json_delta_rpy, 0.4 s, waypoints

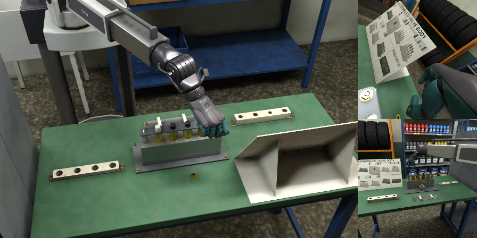R 735 391 185, 2 0 -100, 83 55 1, 15, tips 17 24 104, 18 71 105, 7 36 87, -9 32 78, -18 33 70. Base. Camera 1531 130 1014, -72 14 -68, 21 98 -1

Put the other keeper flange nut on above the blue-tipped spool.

{"arm": {"position": {"x": 7.9, "y": -33.0, "z": -12.7}, "rotation": {"roll": 0.0, "pitch": 0.6, "yaw": 27.6}, "thumb": {"thumb_x": -0.1, "thumb_y": -0.2, "thumb_z": 0.0}, "index": {"index_x": 0.0, "index_y": 0.0, "index_z": -0.1}, "middle": {"middle_x": 0.1, "middle_y": -0.7, "middle_z": -0.4}, "ring": {"ring_x": 0.0, "ring_y": -0.1, "ring_z": -0.5}, "little": {"little_x": 0.3, "little_y": 0.3, "little_z": 0.7}}}
